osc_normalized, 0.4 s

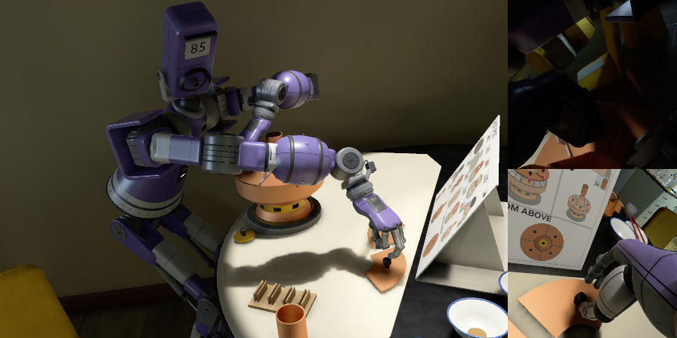R 737 -190 65, 0 1 -100, 86 -51 0, 29, tips 15 25 124, 24 69 126, 6 69 125, -10 40 66. L 329 -60 194, -3 -3 -100, 28 96 -3, 11, tips 15 -34 124, 24 -61 125, 6 -61 125, -10 -43 55. Base. Camera 931 -1116 712, -45 80 -40, 89 43 -14

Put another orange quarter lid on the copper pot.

[0.001, -0.001, -0.003, 0.000, 0.000, 0.000, 0.39, 0.000, 0.000, 0.000, 0.000, 0.000, 0.000, 0.000, 0.000, 0.000, 0.000, 0.000, 0.000, -0.013, -0.012, -0.016, 0.032, -0.021, 0.003, 0.70, -0.004, 0.088, 0.023, 0.007, -0.044, 0.013, 0.000, -0.049, 0.017, 0.000, 0.000, 0.000, 0.000, 0.000, 0.000]
